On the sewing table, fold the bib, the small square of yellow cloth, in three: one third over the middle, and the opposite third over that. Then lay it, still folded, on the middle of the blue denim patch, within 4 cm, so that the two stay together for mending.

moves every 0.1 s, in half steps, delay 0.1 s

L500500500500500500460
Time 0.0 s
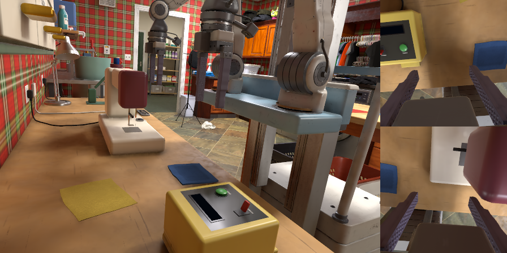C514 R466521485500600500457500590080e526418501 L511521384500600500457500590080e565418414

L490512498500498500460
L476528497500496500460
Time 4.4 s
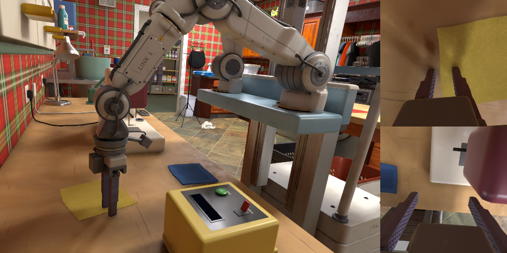C514 R466522485500600500457500590080e526418501 L459587375497600503435496576016e505467391

L500502500500500500493
L500504500496500497500
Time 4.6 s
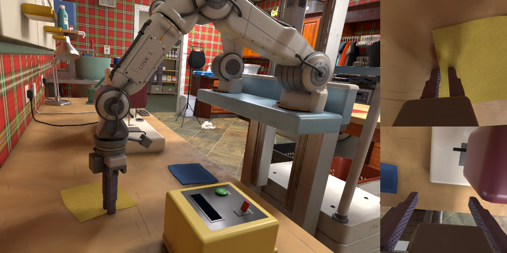C514 R466522485500600500457500590080e526418501 L459587375497600503435496576013e505467391

L501504502488500490507
L501502502480500483500
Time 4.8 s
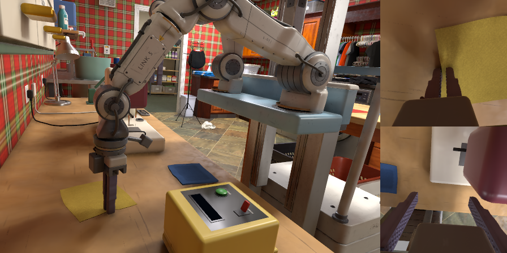C514 R466521485500600500457500590080e526418501 L459587375497600503435496576007e505467391

L501500502473500478500
L500500500469500476500
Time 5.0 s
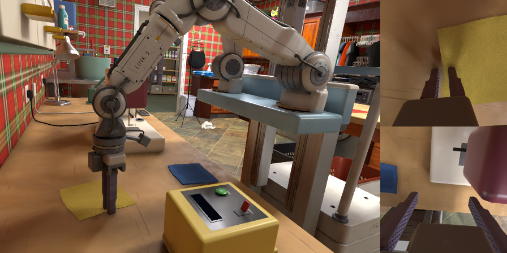C514 R466521485500600500457500590080e526418501 L459587375503600496435505576014e503469395

L500502500468500474500
L500504500473500478500
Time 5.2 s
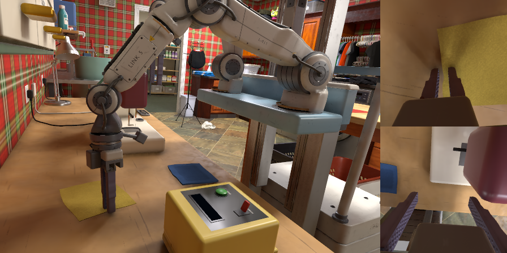C514 R466522485500600500457500590080e526418501 L459586375508599490435513575014e502470396

L500506500481500485500
hold
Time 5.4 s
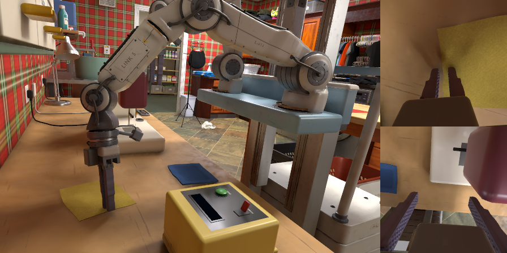C514 R466521485500600500457500590080e526418501 L459586375515597481437524574013e500472400

L502510499
hold
